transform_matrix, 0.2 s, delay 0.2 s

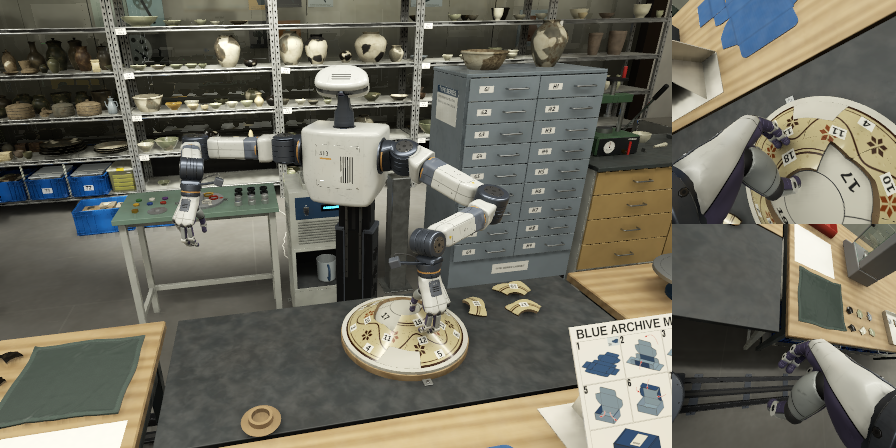R 452 -370 213, -35 -1 -94, 94 0 -35, 49, tips 15 15 124, 24 79 125, 6 79 125, -10 40 66, -22 39 59. L 539 370 108, -31 -32 -90, -65 -62 44, 50, tips 15 -14 124, 24 -77 125, 6 -81 125, -10 -43 56, -22 -42 51. Base. Camera 1601 513 849, -86 -31 -40, -33 94 -2
right matrix: -0.003 0.938 -0.346 0.452 1.000 0.001 -0.006 -0.370 -0.005 -0.346 -0.938 0.213; gripper: 0.049; thumb: 0.015 0.015 0.124; index: 0.024 0.079 0.125; middle: 0.006 0.079 0.125; ring: -0.010 0.040 0.066; little: -0.022 0.039 0.059
left matrix: 0.697 -0.646 -0.310 0.539 -0.717 -0.621 -0.317 0.370 0.012 0.443 -0.896 0.108; gripper: 0.050; thumb: 0.015 -0.014 0.124; index: 0.024 -0.077 0.125; middle: 0.006 -0.081 0.125; ring: -0.010 -0.043 0.056; little: -0.022 -0.042 0.051
base: 0.000 0.000 0.000

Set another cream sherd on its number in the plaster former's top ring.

right ring: -0.010 0.040 0.065; little: -0.022 0.040 0.059
left matrix: 0.666 -0.676 -0.315 0.545 -0.746 -0.594 -0.301 0.386 0.016 0.436 -0.900 0.131; index: 0.024 -0.079 0.125; ring: -0.010 -0.041 0.063; little: -0.022 -0.040 0.055
